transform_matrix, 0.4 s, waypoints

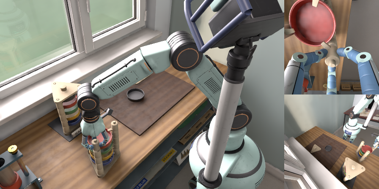R 343 430 238, 1 1 -100, -88 47 0, 23, tips 0 -18 146, 18 10 146, -17 10 146. Base. Camera -195 761 1041, 50 -56 -66, -74 -67 2
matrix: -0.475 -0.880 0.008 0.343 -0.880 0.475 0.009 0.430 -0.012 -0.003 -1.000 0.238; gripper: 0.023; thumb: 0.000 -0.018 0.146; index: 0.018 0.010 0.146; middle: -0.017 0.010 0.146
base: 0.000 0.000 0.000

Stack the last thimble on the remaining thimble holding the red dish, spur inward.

matrix: -0.475 -0.880 0.009 0.343 -0.880 0.476 0.010 0.431 -0.013 -0.004 -1.000 0.226; gripper: 0.008; thumb: 0.000 0.004 0.134; index: -0.010 -0.006 0.127; middle: 0.011 -0.006 0.127
